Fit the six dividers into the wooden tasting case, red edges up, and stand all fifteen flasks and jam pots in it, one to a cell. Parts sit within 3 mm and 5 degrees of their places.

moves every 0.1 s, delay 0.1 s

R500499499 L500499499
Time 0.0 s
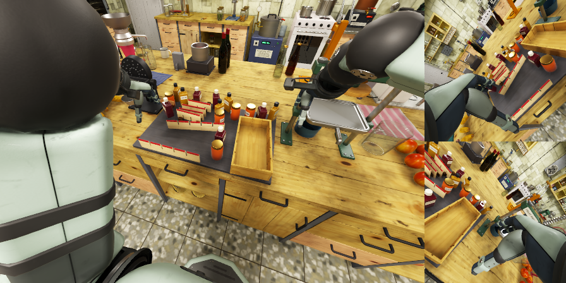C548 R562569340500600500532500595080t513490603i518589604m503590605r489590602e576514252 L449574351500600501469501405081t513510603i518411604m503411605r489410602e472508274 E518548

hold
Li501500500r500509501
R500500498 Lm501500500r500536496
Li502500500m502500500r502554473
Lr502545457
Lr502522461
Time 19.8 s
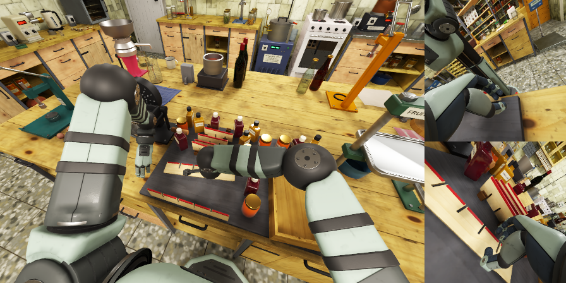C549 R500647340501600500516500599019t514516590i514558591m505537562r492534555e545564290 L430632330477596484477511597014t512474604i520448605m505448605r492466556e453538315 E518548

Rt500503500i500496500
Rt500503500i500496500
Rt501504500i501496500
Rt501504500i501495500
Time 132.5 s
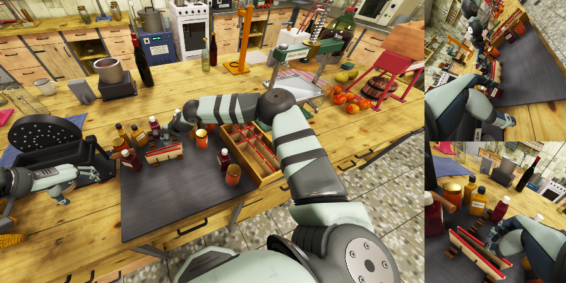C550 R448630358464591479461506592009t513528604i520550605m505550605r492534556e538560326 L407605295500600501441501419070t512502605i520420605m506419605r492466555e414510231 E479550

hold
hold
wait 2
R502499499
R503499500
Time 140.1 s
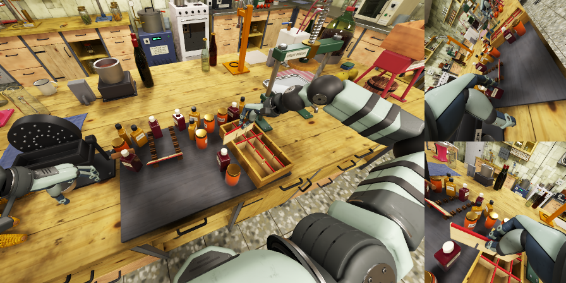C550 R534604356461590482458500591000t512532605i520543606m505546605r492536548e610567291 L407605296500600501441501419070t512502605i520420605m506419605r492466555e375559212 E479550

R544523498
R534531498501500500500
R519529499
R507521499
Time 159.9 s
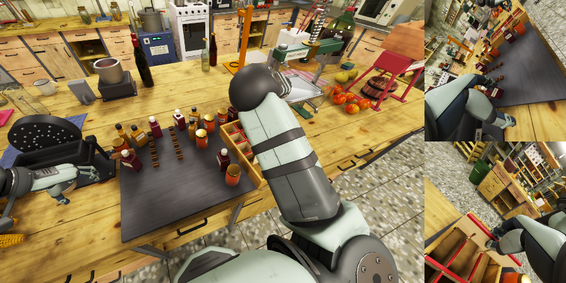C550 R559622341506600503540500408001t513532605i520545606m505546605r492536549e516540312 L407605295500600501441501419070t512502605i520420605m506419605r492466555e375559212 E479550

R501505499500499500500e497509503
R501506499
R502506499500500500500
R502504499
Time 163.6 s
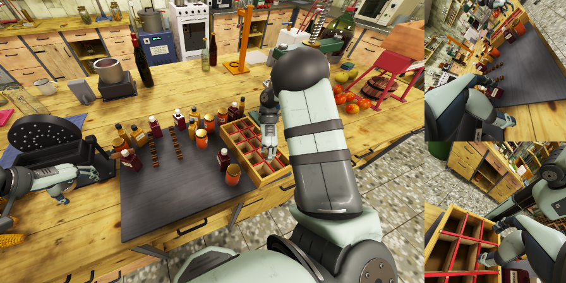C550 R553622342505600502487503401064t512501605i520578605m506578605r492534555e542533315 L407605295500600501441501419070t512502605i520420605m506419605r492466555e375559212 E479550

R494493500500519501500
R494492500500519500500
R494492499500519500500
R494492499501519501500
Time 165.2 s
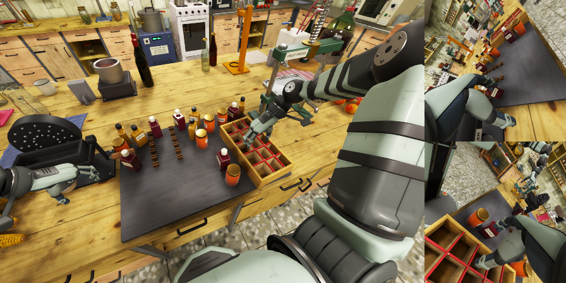C550 R541610344502600499404501472070t512498605i520580605m506581605r492534555e567519299 L407605296500600501441501419070t512502605i520420605m506419605r492466555e375559212 E479550

R494493500501519501500
R494493500501519501500
R494493499500518500500
R495493499500517500500
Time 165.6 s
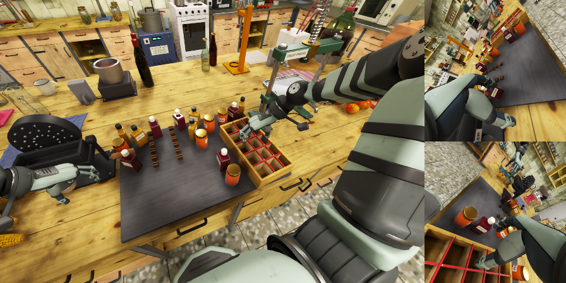C550 R538607344501600500400501504070t512498605i520580605m506581605r492534555e567515293 L407604296500600501441501419070t512502605i520420605m506419605r492466555e375559212 E479550

R496495500501514501500
R497496500501510501500
R499498500500505500500
hold
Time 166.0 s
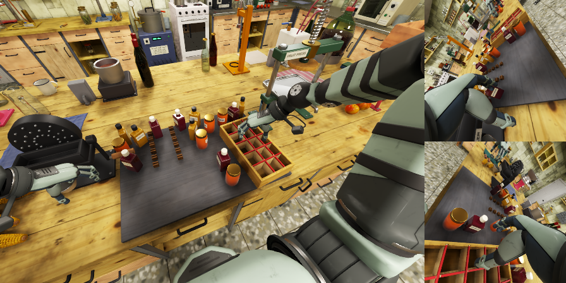C550 R536605344500600500402500520070t512498605i520580605m506581605r492534555e567513290 L407605296500600501441501419070t512502605i520420605m506419605r492466555e375559213 E479550

hold
R501499499500500500500
hold
B501496499
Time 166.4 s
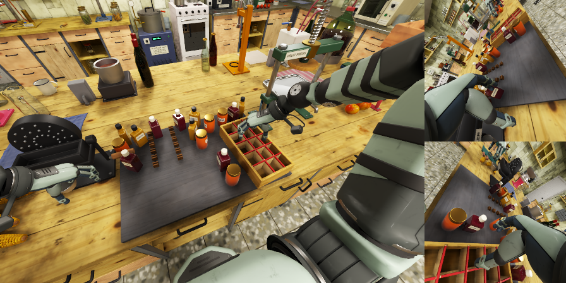C550 R536605345500600500402500520070t512498605i520580605m506581605r492534555e566513290 L407605296500600501441501419070t512502605i520420605m506419605r492466555e375559212 E479550

B502487496
B505476493
B507465489
B509455486
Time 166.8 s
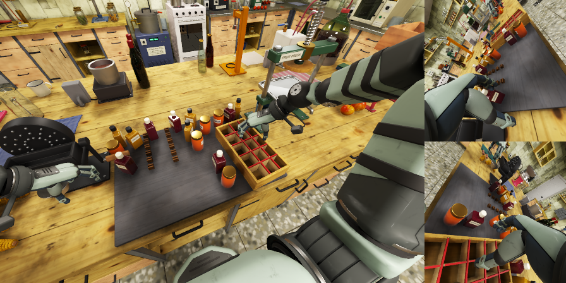C550 R537605345501600500402500520070t512498605i520580605m506581605r492534555e569513291 L408605296500600501441501419070t512502605i520420605m506419605r492466555e377559214 E479550

B510447484
R502500499 B511442483
R500499498 B511439482
B511437481
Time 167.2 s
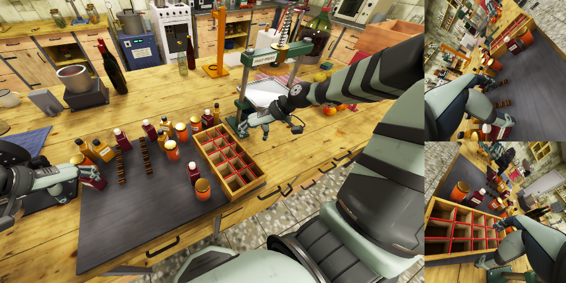C550 R536605344500600500402500520070t512498605i520580605m506581605r492534555e567513290 L407605296500600501441501419070t512502605i520420605m506419605r492466555e375559212 E479550

B511438481
B510442482
B509448484
B508455486
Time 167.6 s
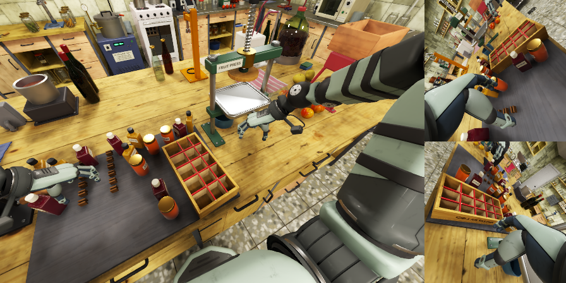C550 R536605344500600500402500520070t512498605i520580605m506581605r492534555e565512289 L406604295500600501441500419070t512502605i520420605m506419605r492466555e374559211 E479550

B507463489
B506473492
B503485496
hold
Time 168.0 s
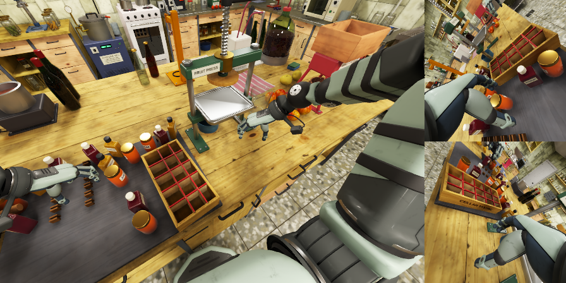C551 R535605344500600500402500520070t512498605i520580605m506581605r492534555e565512288 L406604295499600501441500419070t512502605i520420605m506419605r492466555e373559211 E479550

hold
hold
hold
hold
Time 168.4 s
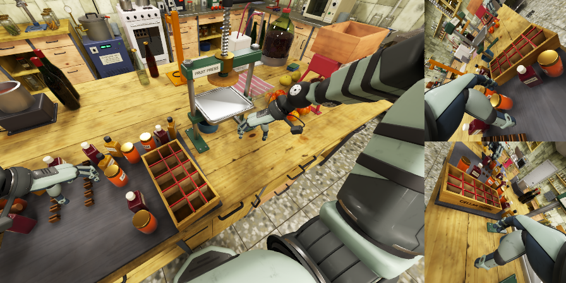C550 R536605345500600500402500520070t512498605i520580605m506581605r492534555e567512290 L407605296500600501441501419070t512502605i520420605m506419605r492466555e376559213 E479550

hold
hold
hold
hold
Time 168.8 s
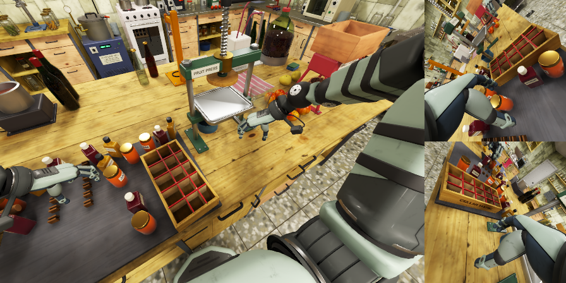C550 R536605344500600500402500520070t512498605i520580605m506581605r492534555e566512290 L407605296500600501441501419070t512502605i520420605m506419605r492466555e375559212 E479550

hold
E506501
E527504
E559510
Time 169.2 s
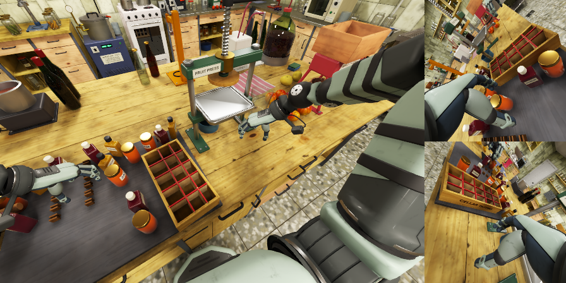C551 R540605343500600500403500523070t512498605i520580605m506581605r492534555e568512288 L409604299500600501439501421070t512502605i520420605m506419605r492466555e374559217 E481550

E589515
E605518
E601517
E577513
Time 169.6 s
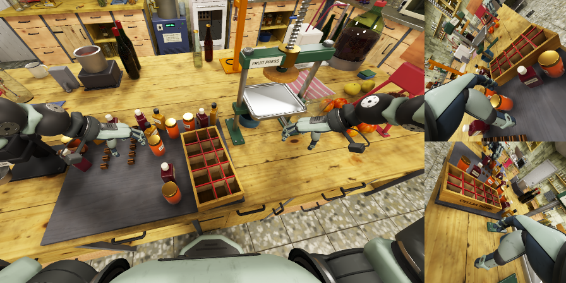C555 R581604319500600500420500560070t512498605i520580605m506581605r492534555e585511257 L443603329500600501412501452070t512502605i520420605m506419605r492466555e379558268 E504554

hold
hold
hold
hold
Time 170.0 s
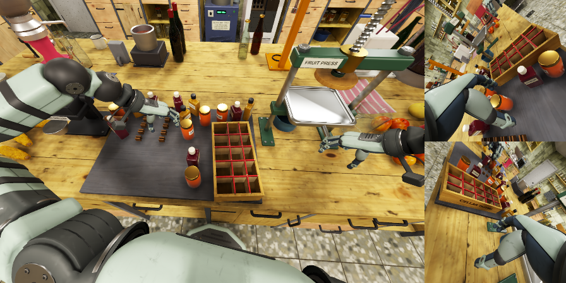C556 R593603306500600500430500571070t512498605i520580605m506581605r492534555e588511243 L458603337500600501406501466070t512502605i520420605m506419605r492466555e386557286 E513556

hold
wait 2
R491500500499498501500t500503500i500497500m500496500 L494500504501498501500t500497500i500503500m500503500
R480501502498497501500t500504500i500495500m500494500 L487501512501495501500t500494500i500507500m500507500
R467501505496495501500t500504500 L478502521501492501500t500491500i500510500m500510500
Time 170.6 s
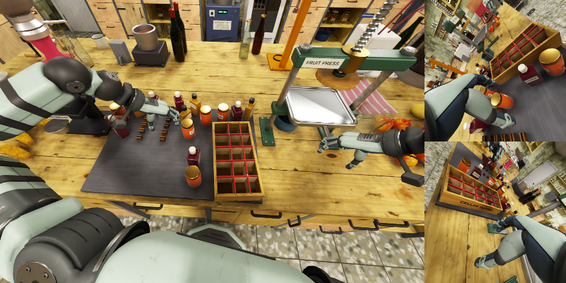C556 R589604306499600498428500570065t513500605i519578605m506577605r492534555e586510245 L456603340500600502407500462065t512500605i520423605m506422605r492466555e385558286 E513556

R455502508495492502500t500504500i500495500m500496500 L470504528502489502500t500489500i500511500m500511500
R448503509495491503500t500502500i501500500m499500500 L465505533503487503500t500489500i500510500m500511500
R446503509494491503500t500504500i500498500m500497500r500500499 L464504535503487503500t500495500i500505500m500505500
R446503508494490503500t500501500i500499500m500499500r499500500 L464504535503487503500t500497500i500504500m500504500
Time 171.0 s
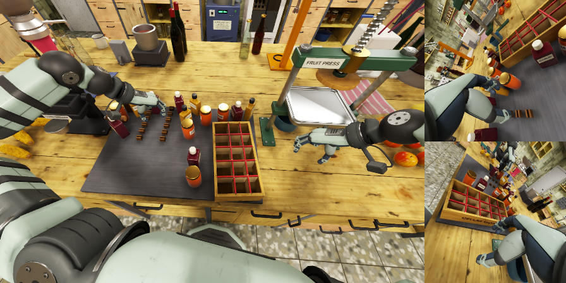C556 R564605311496599488419504558057t513504605i520574605m505574605r492534555e579510253 L439605356495600505417499444041t513488605i520435605m506434605r492466555e386558286 E513556

R447503508494490503500i500499500r500500501 L465504536504486504500t500497500
R447503508494491504500t500505500i500497500m500497500r500500499 L465504535504486504500
R447503508495491504500t500501500i500499500m500500501r501500500 L464504535503487503500t500499500
R447504509495491503500t500503500i500498500m500499500 L464503535503487503500t500499500
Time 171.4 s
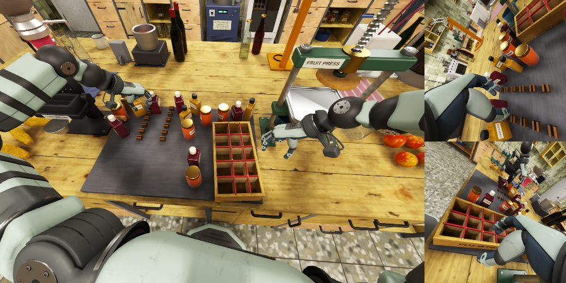C556 R541606315494598479411504546053t513507605i520572605m505572605r492534555e572513263 L423607372490599507430498428037t513486605i520437605m506436605r492466555e388557289 E513556

R447504509494491503500t500499500i500501500m500501500r500500501 L465503535504486503500
R447504508494491504500 L465504535504486503500
R447504508495491504500m500501500 L465504535503486504500
R447505509495491503500t500499500 L465503535503486504500
